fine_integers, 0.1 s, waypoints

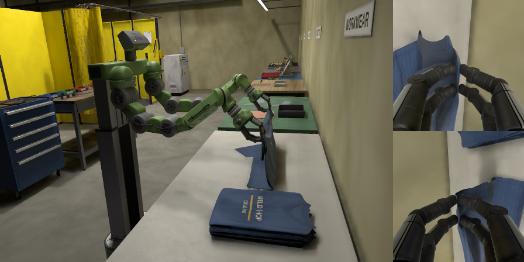R 795 -312 1046, 71 -1 -71, -71 1 -71, 0, tips 18 -8 147, 18 7 146, -18 8 147, -18 -7 148. L 801 285 1045, 71 -1 -71, 71 -1 71, 0, tips 18 7 146, 18 -10 146, -18 -10 146, -18 6 147. Base. Camera 874 -1580 1448, -27 92 -28, 96 27 -5
79467,-31208,104582,-17514,17724,-7404,0,1781,-820,14698,1842,705,14551,-1842,828,14705,-1842,-738,14759,80136,28528,104473,17702,17445,7186,6,1798,651,14603,1842,-955,14591,-1842,-982,14626,-1842,598,14665,0,0,0

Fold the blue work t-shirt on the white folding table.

78085,-31154,103924,-17462,17754,-7302,0,1851,1713,13189,1842,-2669,12386,-1842,-2739,12342,-1842,2967,12266,78694,28570,103858,17766,17462,7253,0,1812,-1736,13156,1842,2454,12426,-1842,2413,12433,-1842,-2939,12231,-46,6,0
